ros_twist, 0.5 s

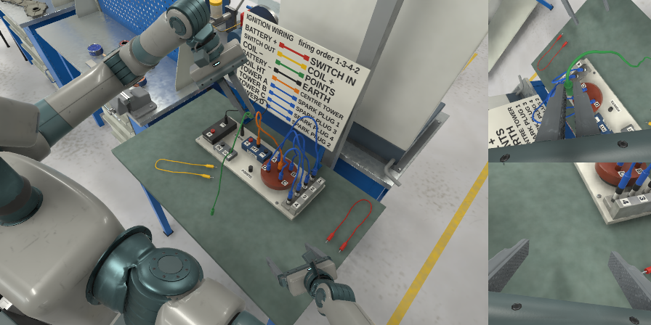R 387 -372 108, 45 54 -71, 77 -64 0, 120. L 532 -138 477, 8 -51 -85, -63 63 -44, 12. Base. Camera 31 -410 1005, 53 30 -80, 49 -87 1

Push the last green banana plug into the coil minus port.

right_twist: {linear: {x: 0.072, y: 0.136, z: -0.020}, angular: {x: 0.00, y: 0.00, z: 0.00}}
right_gripper: {position: 0.120}
left_twist: {linear: {x: -0.011, y: 0.086, z: -0.004}, angular: {x: -0.14, y: 0.48, z: 0.23}}
left_gripper: {position: 0.000}
cmd_vel: {linear: {x: 0.000, y: 0.000}, angular: {z: 0.000}}
